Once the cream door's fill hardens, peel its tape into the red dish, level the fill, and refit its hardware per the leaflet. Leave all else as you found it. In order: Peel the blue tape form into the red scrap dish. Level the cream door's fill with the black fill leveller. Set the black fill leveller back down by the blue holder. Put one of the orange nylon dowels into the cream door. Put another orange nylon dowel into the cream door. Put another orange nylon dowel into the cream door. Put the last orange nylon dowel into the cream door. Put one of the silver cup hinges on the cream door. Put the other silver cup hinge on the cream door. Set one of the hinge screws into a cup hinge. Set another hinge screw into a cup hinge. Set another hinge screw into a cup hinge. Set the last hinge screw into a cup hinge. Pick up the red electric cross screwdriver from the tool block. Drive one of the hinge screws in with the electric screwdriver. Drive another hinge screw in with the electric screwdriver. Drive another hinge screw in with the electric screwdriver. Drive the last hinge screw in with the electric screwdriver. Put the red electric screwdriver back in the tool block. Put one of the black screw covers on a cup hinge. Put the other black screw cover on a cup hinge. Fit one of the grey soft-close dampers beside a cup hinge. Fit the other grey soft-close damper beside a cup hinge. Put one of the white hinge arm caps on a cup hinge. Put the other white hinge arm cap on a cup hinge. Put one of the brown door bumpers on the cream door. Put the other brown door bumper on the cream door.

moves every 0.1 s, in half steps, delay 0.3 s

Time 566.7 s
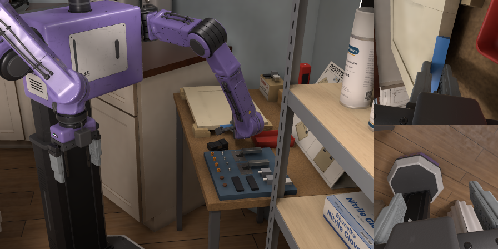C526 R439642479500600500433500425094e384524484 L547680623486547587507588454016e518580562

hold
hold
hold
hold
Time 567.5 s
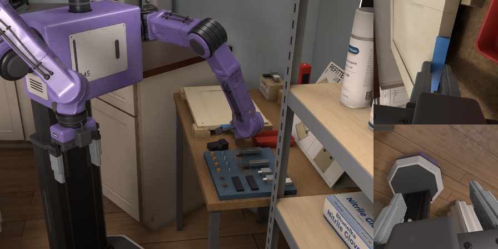C526 R439642479500600500433500425094e384524484 L547680623486547587507588454016e518580562

L506490477
L507484467497500500500
L510476467492500500497
L517470469473500496500
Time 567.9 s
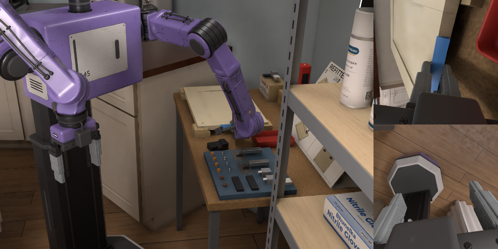C526 R439641479500600500433500425094e384524484 L547680623486547587507588454016e518580562

L527462473450500493500
L549460470425500488500
L573464466405500485500
L603478459392500483500
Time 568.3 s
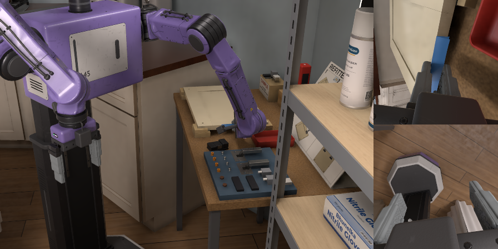C526 R439642479500600500433500425094e384524484 L549677618487553584508585448016e517572563

L624494457390500483500
L627510457392500483500
L617524461402500482500
L592544473429500486500
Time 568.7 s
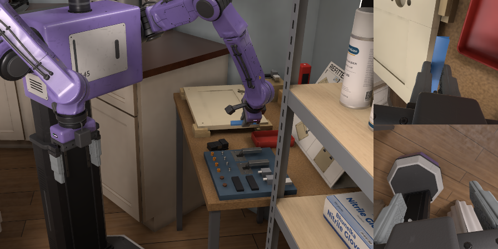C526 R439642479500600500433500425094e384524484 L560672612492586550513551415016e526549585

L564558484
L537568491
L518568496
L507552499
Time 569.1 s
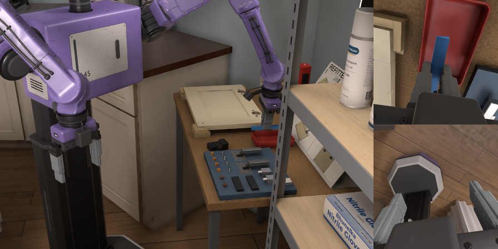C526 R439641479500600500433500425094e383524484 L577676607499600504515504401016e535551614

hold
L500514503
hold
hold
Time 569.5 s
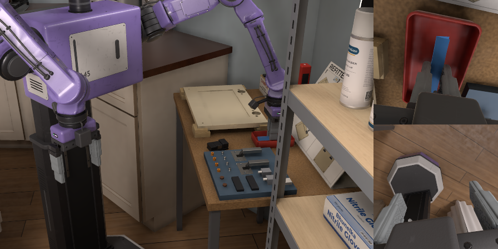C526 R439642479500600500433500425094e383524484 L580685606500600500515500401016e538558615

hold
L500500500500500500516
hold
hold
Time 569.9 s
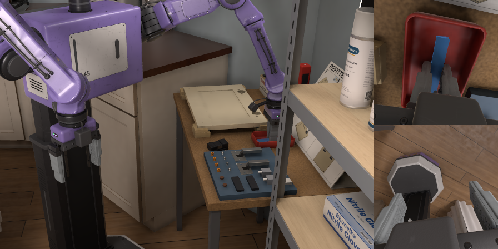C526 R439641479500600500433500425094e384524484 L580686606500600500516500401016e539559616

hold
hold
hold
hold
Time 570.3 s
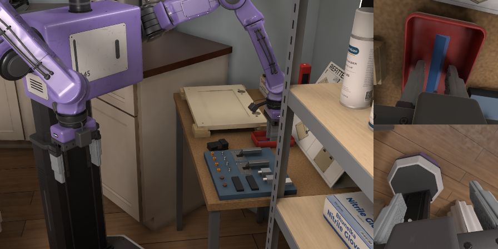C526 R439641479500600500433500425094e384524484 L580686606500600500516500401032e539559616

hold
L499470501
L490444499500500500504e480452511
L459426490500496500500
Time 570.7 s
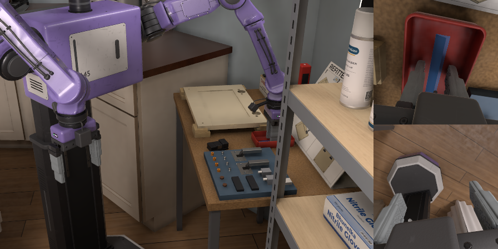C526 R439641479500600500433500425094e384524484 L580686606500600500516500401032e539559616

L418430480500490500505
L383450471500486500500
L361472467501482501505
L351488465501482501500
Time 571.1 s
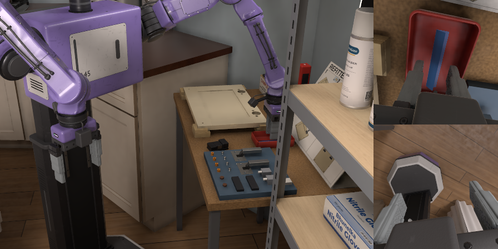C526 R439641479500600500433500425094e384524484 L578679605500600500516500401041e535550616

L347496467500480503504
L347498467499482501500
L353500467499482501500
L374508474500486500500
